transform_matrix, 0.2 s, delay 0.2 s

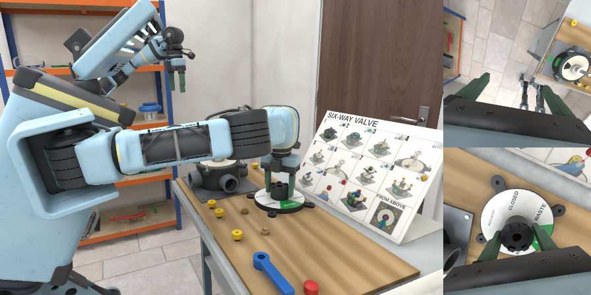R 613 -208 51, 1 1 -100, 49 -87 0, 63. L 489 317 345, 0 0 -100, 0 -100 0, 110. Base. Camera 59 -871 442, 45 85 -28, 88 -48 -3
right matrix: 0.872 0.489 0.006 0.613 0.489 -0.872 0.008 -0.208 0.009 -0.004 -1.000 0.051; gripper: 0.063
left matrix: 1.000 0.002 0.001 0.489 0.002 -1.000 -0.001 0.317 0.001 0.001 -1.000 0.345; gripper: 0.110
base: 0.000 0.000 0.000

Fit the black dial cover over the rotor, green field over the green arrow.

right matrix: 0.872 0.489 0.006 0.613 0.489 -0.872 0.008 -0.208 0.009 -0.004 -1.000 0.057; gripper: 0.047
